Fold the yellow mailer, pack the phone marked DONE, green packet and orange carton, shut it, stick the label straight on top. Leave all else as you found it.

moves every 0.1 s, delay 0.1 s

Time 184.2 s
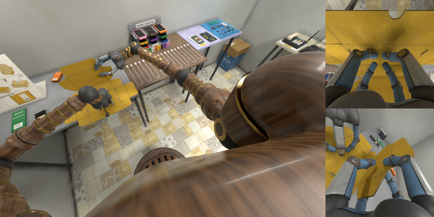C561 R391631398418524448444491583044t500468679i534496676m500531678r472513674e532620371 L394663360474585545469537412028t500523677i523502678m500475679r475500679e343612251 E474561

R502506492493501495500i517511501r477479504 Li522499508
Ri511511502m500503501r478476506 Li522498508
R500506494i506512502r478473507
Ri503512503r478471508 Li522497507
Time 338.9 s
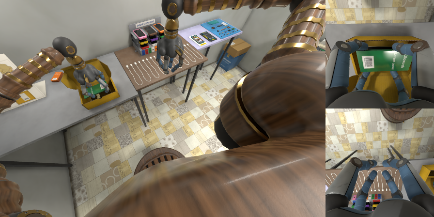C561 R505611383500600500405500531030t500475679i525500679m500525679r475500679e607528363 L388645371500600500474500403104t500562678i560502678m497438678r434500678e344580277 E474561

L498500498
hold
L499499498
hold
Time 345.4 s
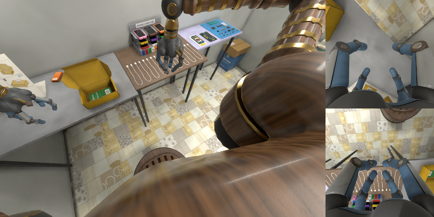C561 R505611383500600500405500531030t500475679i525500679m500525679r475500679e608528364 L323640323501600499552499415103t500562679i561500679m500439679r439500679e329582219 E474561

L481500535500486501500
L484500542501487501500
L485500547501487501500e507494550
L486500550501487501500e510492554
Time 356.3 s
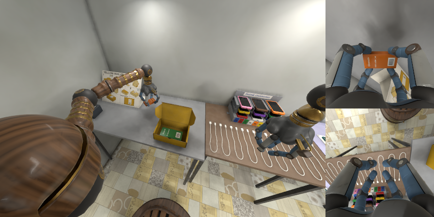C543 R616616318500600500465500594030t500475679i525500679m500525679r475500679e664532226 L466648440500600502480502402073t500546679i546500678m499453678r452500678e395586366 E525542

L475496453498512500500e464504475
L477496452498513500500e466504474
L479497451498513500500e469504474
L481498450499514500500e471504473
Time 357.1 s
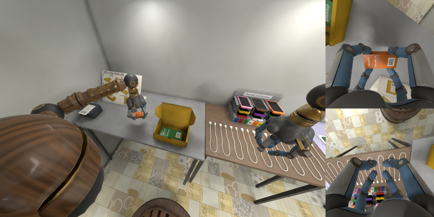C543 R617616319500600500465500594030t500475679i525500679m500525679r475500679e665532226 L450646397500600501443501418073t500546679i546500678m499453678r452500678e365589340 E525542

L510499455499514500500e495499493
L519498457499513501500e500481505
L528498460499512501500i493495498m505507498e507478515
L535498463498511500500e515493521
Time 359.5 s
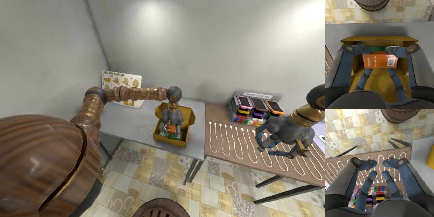C543 R616616318500600500465500594030t500475679i525500679m500525679r475500679e664532226 L511649368500600500412500453073t500546679i546500678m499453678r452500678e407586372 E525542

hold
hold
L502513507
L504526513
L503527510
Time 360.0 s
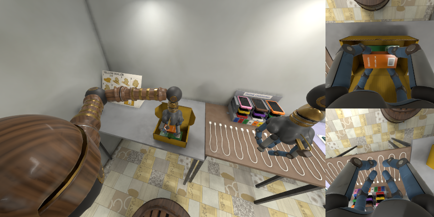C543 R616616319500600500465500594030t500475679i525500679m500525679r475500679e664532226 L512651370500600500412500453073t500546679i546500678m499453678r452500678e408587372 E525542

L501522505
L500515502
L499510500e501504499
L500507499e501501500
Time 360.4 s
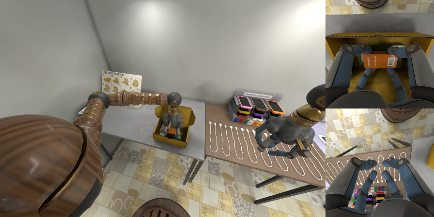C543 R616616318500600500465500594030t500475679i525500679m500525679r475500679e664532226 L513661373500600500412500453073t500546679i546500678m499453678r452500678e409593370 E525542

L500505499
L499503499
hold
hold
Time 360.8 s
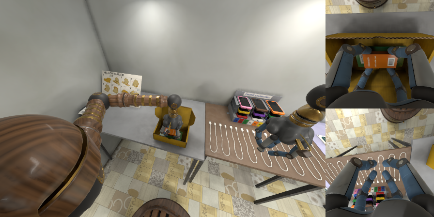C543 R616616318500600500465500594030t500475679i525500679m500525679r475500679e664532226 L513664373500600500412500453073t500546679i546500678m499453678r452500678e408594370 E525542

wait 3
L500499499
hold
hold
L499499499
hold
Lt500496499i495496499m504505499r506504499
Lt500499500i498499500m501502500r502501500
Lt500501500i501500500m500499500r499500500
Lt500501500i501500500m500499500r499500500
Lt500502500i502499500m501498500r498501500
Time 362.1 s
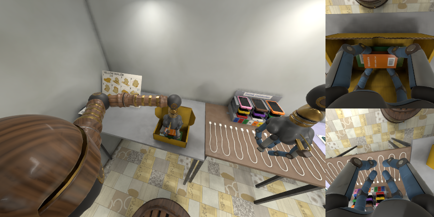C543 R616616318500600500465500594030t500475679i525500679m500525679r475500679e664532226 L513664373500600500412500453075t500547679i547501679m499452678r451499679e408594370 E525542

Lt500503500i503499500m501497500r498501500
Lt500504500i505499500m501496500r496501500
Lt500504500m501496500
Lm500498500
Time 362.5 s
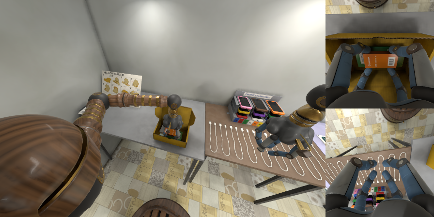C543 R616616318500600500465500594030t500475679i525500679m500525679r475500679e664532226 L513664373500600500412500453082t500551679i551500679m499449678r448500679e408594370 E525542

Lt500502500r500501500
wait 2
Lm501500500
Li501500500
L499499499r500499500
L499495499
L499491499
L500489499
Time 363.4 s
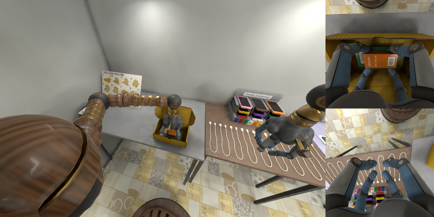C543 R616616318500600500465500594030t500475679i525500679m500525679r475500679e664532226 L513663373500600500412500453086t500553679i553500679m500447679r447500679e408593370 E525542

L500490500
L499494500
L499498499
hold
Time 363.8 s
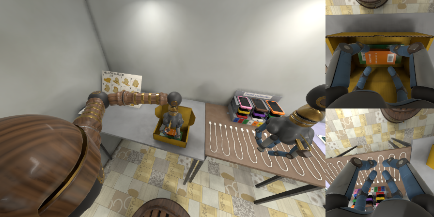C543 R616616318500600500465500594030t500475679i525500679m500525679r475500679e664532226 L513660373500600500412500453086t500553679i553500679m500447679r447500679e408592371 E525542

hold
R493501508502499506500t500495500i505500500m500505500r495500500 L494481492t500494500i495500500m500505500r505500500
R486503517504499513500 L488463484t500488500i489500500m500510500r511500500e492481501
R484504520504499515500 L480464478500500499500t500488500i488500500m500511500r512500500e481483496
R484504520504498515500 L472474475499500497500t500489500i488500500m500511500r512500500e471492488
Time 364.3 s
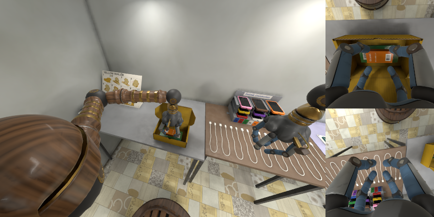C543 R613617322490599503464494593037t500471679i528500679m500527678r472500678e666538227 L511652369500600500412500453077t500548679i550500679m500451679r451500679e406587371 E525542

R483504520504498515500 L465483484496500493500t500488500i488500500m500511500r512500500
R483504519504499515500 L461489496494500488500t500489500i488500500m500511500r512500500
R483504519505499515500e504536507 L460493505493500485500t500494500i495500500m500506500r505500500
R484504519505499515500e502534509 L460494509492501484500t500497500i494500500m500505500r505500500
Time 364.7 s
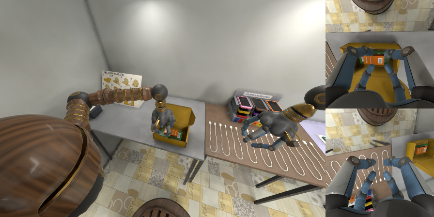C543 R605619332467594507465481592040t500470679i530500679m500529679r470500679e668553230 L497643363511599496412508453049t500533679i535500679m500464679r465500679e386589360 E525542

R484504519504499515500 L460495511492501484500t500498499i497500499m500502499r503500499
R484505520504499515500 L460495512492500484500t500495498i493500497m500506498r507500497
R485505520505499515500 L460495512492500483500t500499500i499500500m499500500r501500500
R484505520505499515500e496540512 L460495511492501483500t500501501m500501501
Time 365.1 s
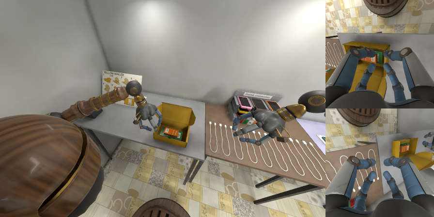C543 R598620341446584512469468590040t500470679i530500679m500529679r470500679e669569234 L480640367536592485416525452040t500529678i530500678m500469678r471500678e364602335 E525542

R484505519505499515500e495537511 L462495511492501484500
R484505519504499515500e493538513 L465496512492500484500
R484505520504499516500e491539514 L472496514493500484500
R484505520505499516500 L478495516493501484500
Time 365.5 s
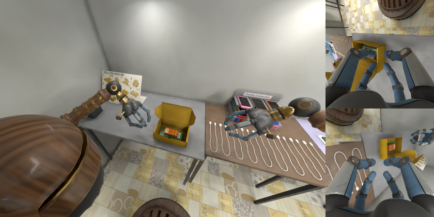C543 R590622350428568515476456587040t500470679i530500679m500529679r470500679e667585239 L464638372559577474424541449040t500529679i530500679m500470679r471500679e358615315 E525542

R484506519505499515500 L485495518492501484500
R485506519504499515500 L491495520492501484500e512514507
R484505520504499515500 L498495522493501483500e515512513
R484505520505499515500 L504494524493500483500
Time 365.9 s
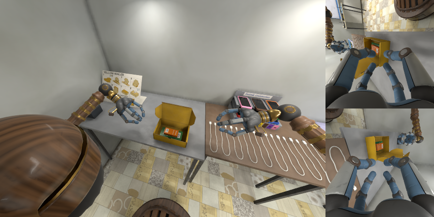C543 R582624360414548517486446583040t500470679i530500679m500529679r470500679e661603246 L457635380575556466436553444040t500529679i530500679m500470679r471500679e361622313 E525542

R483506519505499515500 L511494525492500484500
R483505519504499515500e478533519 L518494527492500484500
R484505520504499515500e477529521 L523493529493500483500
R484505520505499515500e474529521 L525493529493500483500
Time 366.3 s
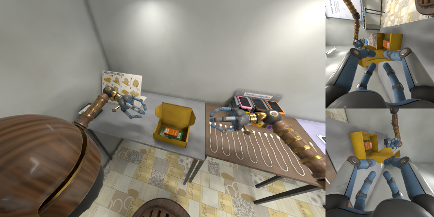C543 R574626369405526517498439580040t500470679i530500679m500529679r470500679e652618253 L462632392587530460450561438040t500529679i530500679m500470679r471500679e371629322 E525542

R483505519505499516500e472528521 L526493529493500483500
R484506518504499515500 L525494527493500484500
R490504511502500509500 L517496516495500490500
L507498504
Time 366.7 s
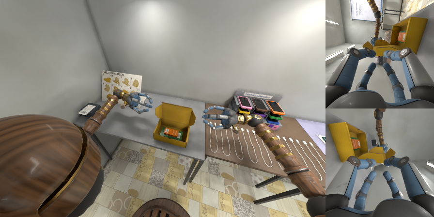C543 R566628378401502515510436576040t500470679i530500679m500529679r470500679e641630262 L472628405590502457466565432040t500529679i530500679m500470679r471500679e385633334 E525542

hold
R500498497
hold
R500500500500500501500
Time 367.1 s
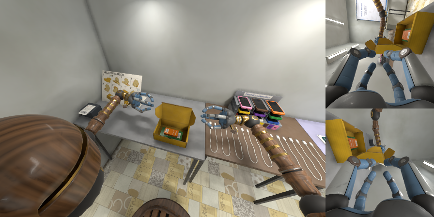C543 R565628379401500516512435575040t500470679i530500679m500529679r470500679e639631263 L473628407590499457468564431040t500529679i530500679m500470679r471500679e387633335 E525542

L501499499
R501499498 L502498499
hold
hold
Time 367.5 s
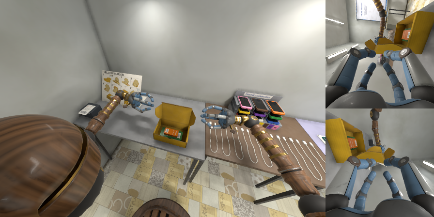C543 R565628379401499516513436575040t500470679i530500679m500529679r470500679e639632263 L474628407590499457468564430040t500529679i530500679m500470679r471500679e387633335 E525542

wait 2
R500500499
L500500498e501496502
Re498495503 Le501494502
Re497493503 Le503493502
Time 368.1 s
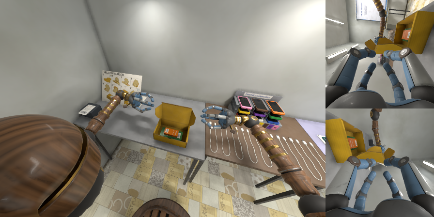C543 R565628379401499516513436575040t500470679i530500679m500529679r470500679e639632263 L474628407590499457468564430040t500529679i530500679m500470679r471500679e387633335 E525542

Re496492503 Le504492502
Re496491503 Le505490502
R500500498e495490503 L501500499e505489502
Re494489503 Le506487502
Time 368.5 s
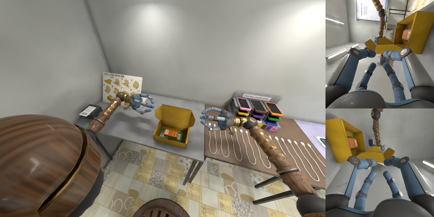C543 R565633379401499516513436575040t500470679i530500679m500529679r470500679e638633263 L474633407590499457468564430040t500529679i530500679m500470679r471500679e387634335 E525542

Re494487503 Le506486502
Re494486504 Le506485502
Re493486504 Le507485502
R501500499e493485505 Le507484502
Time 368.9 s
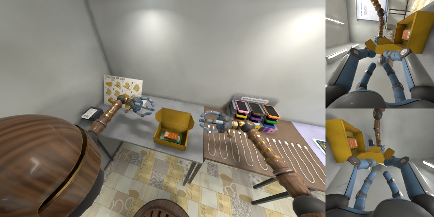C543 R565640379401499516513436575040t500470679i530500679m500529679r470500679e636636263 L474640407590499457468564430040t500529679i530500679m500470679r471500679e389636334 E525542

Re493485505 Le507483503
Re493485505 Le507483503
Re493485505 Le507483503
Re493484505 Le508483504
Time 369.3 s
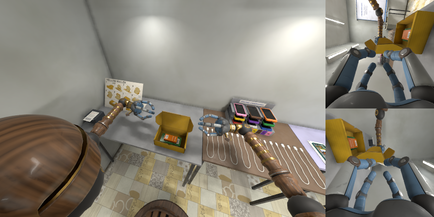C543 R565649379401498516513436575040t500470679i530500679m500529679r470500679e633638263 L474649407590499457468564430040t500529679i530500679m500470679r471500679e392638334 E525542

Re493483506 Le508482504
R500499498e493483506 Le508482505
Re493484507 Le508482505
Re493484507 Le508482505
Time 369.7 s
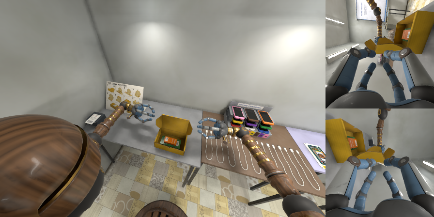C543 R565658379401498516513436575040t500470679i530500679m500529679r470500679e630640264 L474658407590499457468564430040t500529679i530500679m500470679r471500679e394640335 E525542

Re493483508 Le508482506
Re493483508 Le509481506
Re492482508 L501498498e510481507
Re493484508 Le509483506
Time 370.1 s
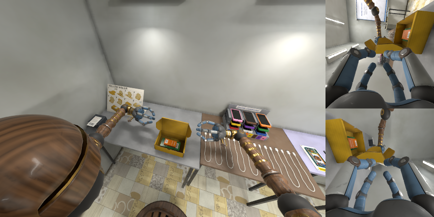C543 R565666379401498516513436575040t500470679i530500679m500529679r470500679e628642266 L474666407591499458468564430040t500529679i530500679m500470679r471500679e397641336 E525542

Re495488507 Le507487506
R500498499e496491506 Le506491505
Re497493506 L501497499
R500498498
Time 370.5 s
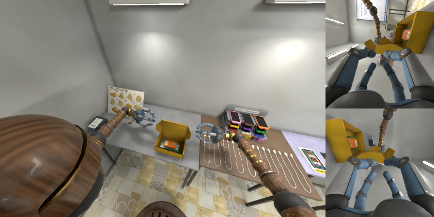C543 R565672379401499516513436575040t500470679i530500679m500529679r470500679e625643267 L474672407590499457468564430040t500529679i530500679m500470679r471500679e400641337 E525542

L500498498
hold
hold
R498499500500499500500 L503498498
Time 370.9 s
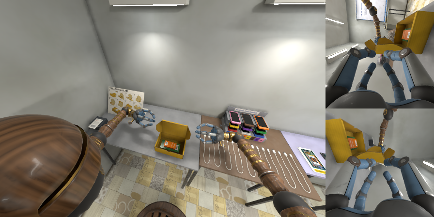C543 R565673379401499516513436575040t500470679i530500679m500529679r470500679e625643267 L474673407590499457468564431040t500529679i530500679m500470679r471500679e400641337 E525542

R483499506501495500500 L519499494500504499500
R468499511501491500500 L535500489500509499500e523496517
R467500509501490500500 L536500488500510499500e524494518
R474500504502492500500 L526499488501508499500
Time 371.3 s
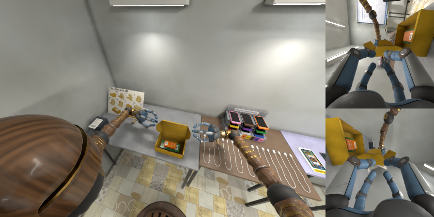C543 R558673381400499508507435576040t500470679i530500679m500529679r470500679e621641276 L482673405587498452464565433040t500529679i530500679m500470679r471500679e404641341 E525542

R479500498503493500500 L518499486504507498500
R482499495505494499500 L514499485506506498500
R486500493508495497500 L510500485508505498500
R490502491511495496500 L506502486510505497500
